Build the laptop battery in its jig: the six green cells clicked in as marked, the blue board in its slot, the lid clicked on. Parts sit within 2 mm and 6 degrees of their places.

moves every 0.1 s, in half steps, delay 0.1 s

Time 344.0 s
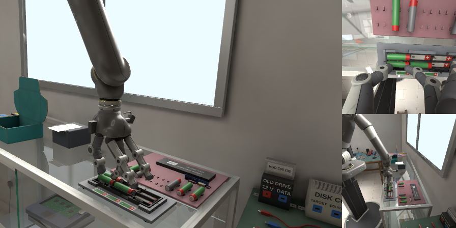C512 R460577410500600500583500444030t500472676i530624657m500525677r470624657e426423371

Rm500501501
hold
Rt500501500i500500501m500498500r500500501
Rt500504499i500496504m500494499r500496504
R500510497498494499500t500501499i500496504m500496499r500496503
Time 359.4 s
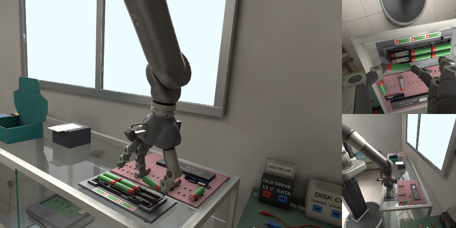C512 R492573393493599508427489568061t500456676i530606671m500541678r470606670e459434330

R479512488500476503500
R489510494
R497504497500498500500
hold
hold
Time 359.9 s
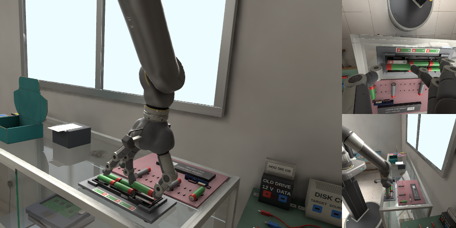C512 R488575391490599507417488555061t500456676i530606671m500541678r470606670e460435328

hold
hold
hold
R503500500
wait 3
R500506500
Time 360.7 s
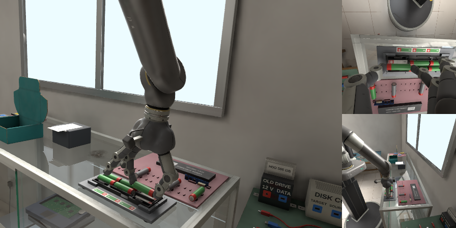C512 R488575391490599506417488555061t500456676i530606671m500541678r470606670e460435328

R500514500
R500518500
R500516500
hold
hold
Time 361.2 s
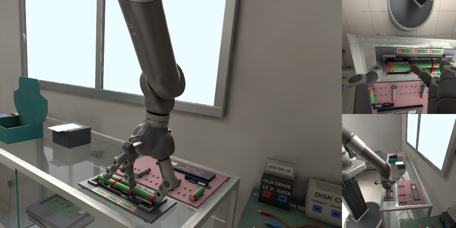C512 R488578391490599506417488555061t500456676i530606671m500541678r470606670e462437329

hold
Rt500503500m500495500
Rt500501500m500498500
Rt500499500m500501500
Rt500498500m500502500
Rt500497500m500504500
Rt500497500
Rt500498500
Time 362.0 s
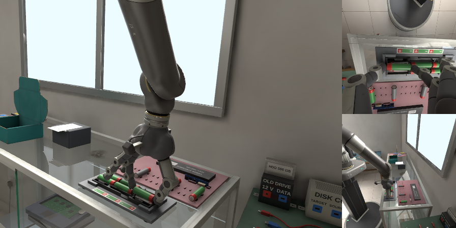C512 R488578391490599507417488555065t500454676i530606671m500542678r470606670e462437329

Rm500502500
R500498500498500499500m500502500
R497484500492500488500m500501500
R495472503487500481500i500507495r500507496
R493476505491500485500i500512491r500512492
Ri500514490r500514490
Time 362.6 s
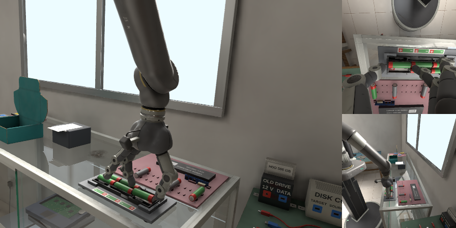C512 R488575391498600501417497555069t500453676i530607670m500545678r470607670e457432334

Ri500511491r500511491
Ri500507494r500508494
Rt500504500i500503497m500496500r500505496
Rt500512500m500488500r500503498
Rt500512500m500488500
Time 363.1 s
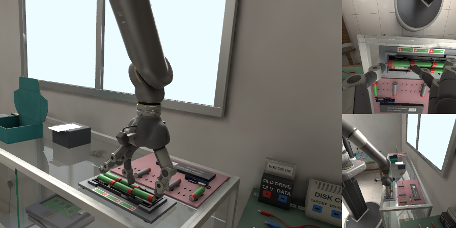C512 R488574391500600500417500556069t500453676i530620661m500545678r470624658e455431335

Rt500512500m500488500
hold
Rt500508498i500502498m500488497r500498502
Rt500503500i500504496m500498500r500499500
Rt500506499i500503497m500492499r500499500
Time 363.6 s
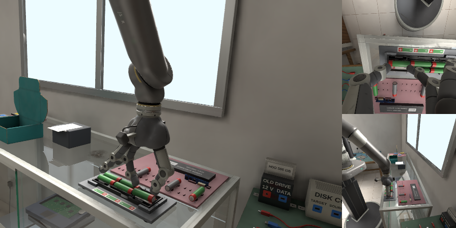C512 R488574391500600500417500555038t500467676i530621661m500529677r470625657e455431335

Rt500516495i500501499m500478492r500497502
Rt500502500i500505496m500497500r500503497
R500502500t500511497i500502498m500486496r500503498
R500510500t500494503i500505496m500513505r500509492
R500520500i500505496r500505496
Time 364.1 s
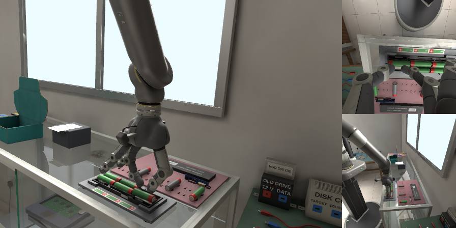C512 R488575391500600500417500556015t500477674i530620661m500515675r470619662e455431335

R500524500i500505496r500504497
R500524500t500495502i500504497
R499518502t500495502m500506502e513512503
R497518500499500502500t500494502m500506502e514512499
Rt500493502m500507502e511512499
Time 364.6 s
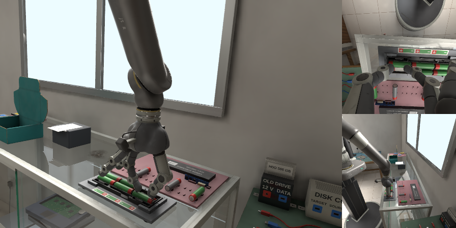C512 R488578391501600500417501556024t500475674i530624658m500522677r470624657e457432337

Rm500508503
R498516499500502503500t500488503m500513503
R500506500502510504500t500478502m500524502
R503494500503522503500t500465501m500537501
R519480505503540503500t500463499m500540499
